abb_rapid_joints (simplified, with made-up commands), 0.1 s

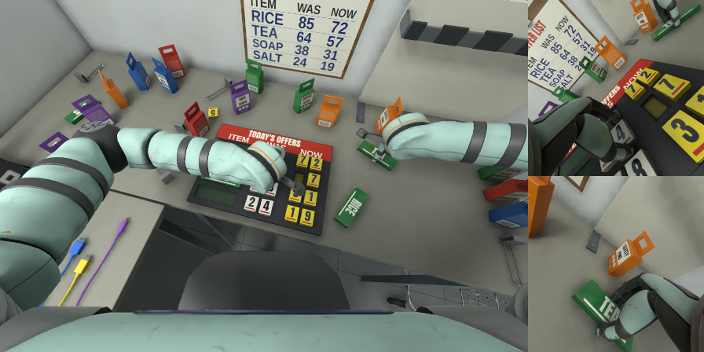R joints 67 79 -81 122 67 -95 144, 462 -338 14, 0 0 -100, 74 -68 0, 35, tips 12 10 105, 17 58 106, 4 58 106. L joints 71 28 -76 119 64 -111 123, 399 -34 26, 0 0 -100, -96 26 0, 33, tips 13 -16 105, 18 -60 105, 4 -61 105. Torso joints 221. Base. Head 0 54. Camera 141 -2 503, 45 0 -89, 0 -100 0
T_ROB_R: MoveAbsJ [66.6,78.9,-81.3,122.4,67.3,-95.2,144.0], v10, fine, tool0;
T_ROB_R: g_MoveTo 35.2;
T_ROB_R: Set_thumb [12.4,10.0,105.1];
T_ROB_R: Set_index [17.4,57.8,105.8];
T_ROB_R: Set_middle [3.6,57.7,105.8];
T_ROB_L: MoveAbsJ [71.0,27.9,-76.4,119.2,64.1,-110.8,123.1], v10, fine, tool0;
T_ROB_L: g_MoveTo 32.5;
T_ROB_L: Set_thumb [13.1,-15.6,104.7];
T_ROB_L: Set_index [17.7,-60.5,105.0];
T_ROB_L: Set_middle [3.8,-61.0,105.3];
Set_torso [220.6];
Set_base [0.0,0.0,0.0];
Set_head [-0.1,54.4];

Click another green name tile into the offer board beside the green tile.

T_ROB_R: g_MoveTo 19.3;
T_ROB_R: Set_thumb [13.4,23.0,103.1];
T_ROB_R: Set_index [17.4,50.8,103.8];
T_ROB_R: Set_middle [3.6,54.7,103.8];
T_ROB_L: MoveAbsJ [71.0,27.9,-76.4,119.2,64.0,-110.8,123.0], v10, fine, tool0;
T_ROB_L: g_MoveTo 18.3;
T_ROB_L: Set_thumb [13.1,-21.6,103.7];
T_ROB_L: Set_index [17.7,-57.5,104.0];
T_ROB_L: Set_middle [3.8,-59.0,104.3];
